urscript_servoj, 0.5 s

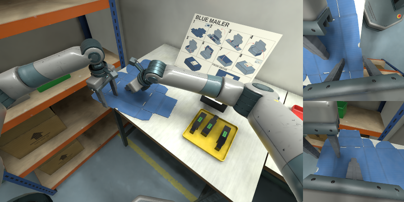R joints 72 8 -83 91 54 -54 25, 649 216 20, 35 61 -72, 88 -48 2, 0. L joints 66 50 -65 112 76 -99 -51, 565 281 14, 5 -1 -100, -95 32 -5, 71. Torso joints 604. Base. Head 9 48. Camera 128 12 528, 66 10 -75, 15 -99 0
servoj([1.2493, 0.1424, -1.4457, 1.5951, 0.9365, -0.9392, 0.4393]) # right
rq_move(255) # right
servoj([1.1603, 0.8712, -1.1402, 1.9594, 1.3312, -1.7318, -0.8885]) # left
rq_move(113) # left
set_torso([0.604])
set_base([0.000, 0.000, 0.0000])
set_head([0.1498, 0.8409])

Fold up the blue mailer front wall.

servoj([1.2381, 0.1294, -1.4578, 1.5681, 0.9495, -0.9323, 0.4253]) # right
rq_move(254) # right
servoj([1.2341, 0.8488, -1.0944, 1.9394, 1.3552, -1.7537, -0.8860]) # left
rq_move(115) # left
set_torso([0.603])
set_base([0.000, 0.000, -0.0003])
set_head([0.1507, 0.8427])
